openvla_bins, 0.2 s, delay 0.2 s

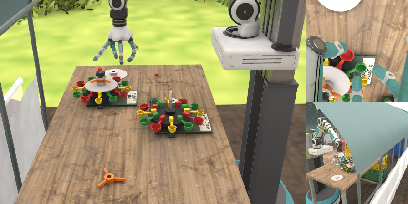R -141 -195 1657, 1 89 45, 65 34 -68, 58, tips 0 -37 146, 113 -37 129, 21 29 147, -22 30 147, -113 -37 129. Base. Camera 722, -1 -89 -46

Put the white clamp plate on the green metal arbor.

113 133 172 129 153 142 94 128 128 128 128 128 128 128 128 128 128 128 128 128 128 128 128 128 128
